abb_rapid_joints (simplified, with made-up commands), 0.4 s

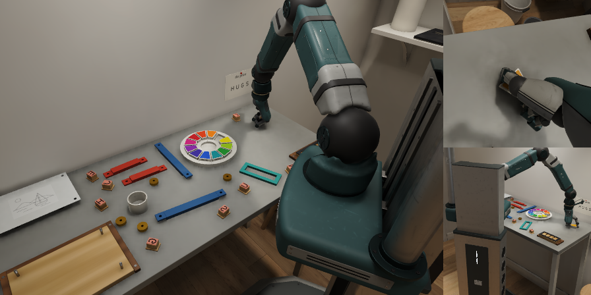R joints 56 53 91 36 125, 391 -459 0, 60 -1 -80, -80 2 -60, 0, tips 78 78 80, 23 42 61, 5 41 64. Torso joints 642. Base. Camera 105 580 672, 29 -75 -60, -92 -38 3
MoveAbsJ [56.1,53.2,90.5,36.2,125.3], v10, fine, tool0;
g_MoveTo 0.0;
Set_thumb [78.3,77.9,79.9];
Set_index [22.7,42.0,60.9];
Set_middle [5.4,41.3,64.0];
Set_torso [641.9];
Set_base [0.0,0.0,0.0];

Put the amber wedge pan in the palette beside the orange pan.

MoveAbsJ [55.5,48.7,92.4,39.0,126.4], v100, fine, tool0;
Set_thumb [70.0,82.5,79.3];
Set_index [22.4,42.1,60.9];
Set_middle [5.4,40.7,63.5];
Set_base [0.2,0.0,0.0];
